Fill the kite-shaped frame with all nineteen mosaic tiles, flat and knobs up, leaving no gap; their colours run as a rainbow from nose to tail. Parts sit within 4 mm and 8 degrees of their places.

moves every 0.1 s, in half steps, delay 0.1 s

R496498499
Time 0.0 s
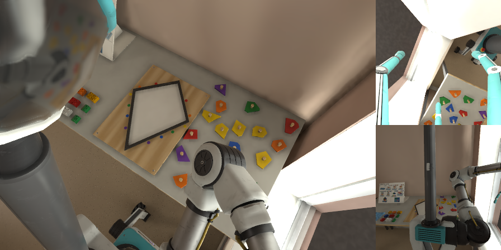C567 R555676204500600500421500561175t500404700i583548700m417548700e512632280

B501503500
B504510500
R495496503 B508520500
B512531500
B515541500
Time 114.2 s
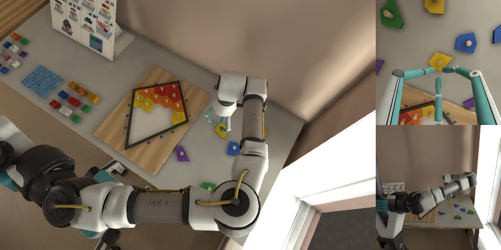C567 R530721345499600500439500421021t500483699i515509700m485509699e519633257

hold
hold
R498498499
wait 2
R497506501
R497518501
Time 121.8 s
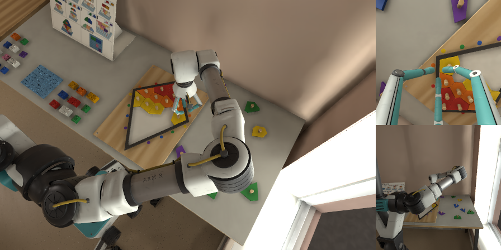C567 R500717361500600500404500529021t500483699i515509700m485509699e517624274

R652496460
R652496460
R652496460
R652498460
R651498460e504518495
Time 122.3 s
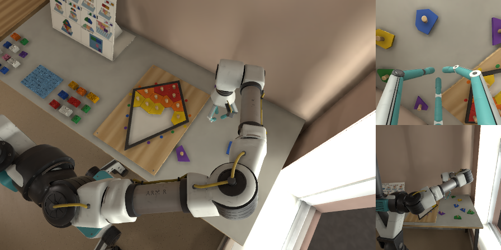C567 R533717352499600500404499529021t500483699i515509700m485509699e519629265

R649498459
R644502462501500498500
R623510467
R599520474
R568528480
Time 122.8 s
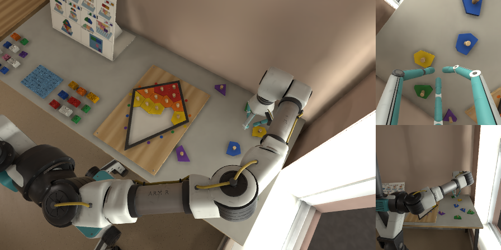C567 R564718344499600500404499529021t500483699i515509700m485509699e520633267

R540528488
R519520494
R505508497
hold
hold
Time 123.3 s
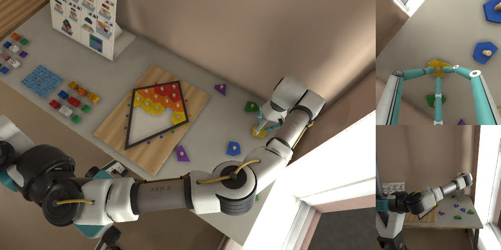C567 R572723342500600500404500529021t500483699i515509700m485509699e520636269

hold
hold
R496506499
R496516499
R496526499
R496528499t500501501i497498500m502499500
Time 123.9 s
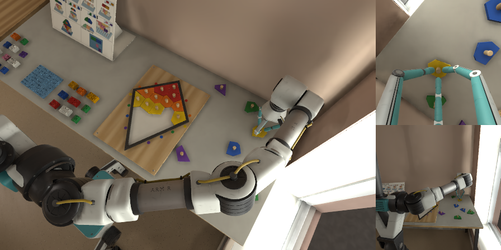C567 R571725342500600500404500529021t500483699i515509700m485509699e520637269

R496520501t500504501i495497500m504498500
Rt500504500
Rt500506500i495497500m504498500
Rt500506500i495497500m504497500
Rt500501500i499499500m504497500
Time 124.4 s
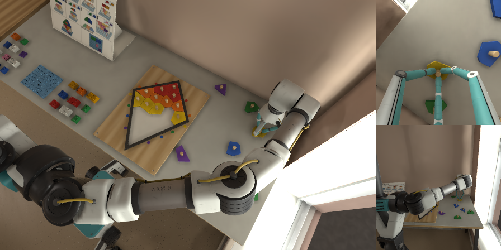C567 R571729342500600500404500529011t500488700i510506700m489507700e520638270

Rt500504498i494497497m505497498
Rt500507496i490494495m509495495
R498496499t500507497i491495496m507496496
R498482499t500505499i494496498m506497498
R496464499
R489448501500496500500t500505499
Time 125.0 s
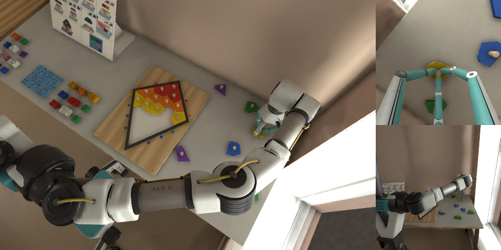C567 R571728342500600500404500529010t500489699i509506700m490506699e520638269

R478438503500492500500t500505498m506496498
R455440508500484500500i493495497e497470491
R430448514500472500500
R398460523498458499500m507496497
R372472529498448499500t500506498
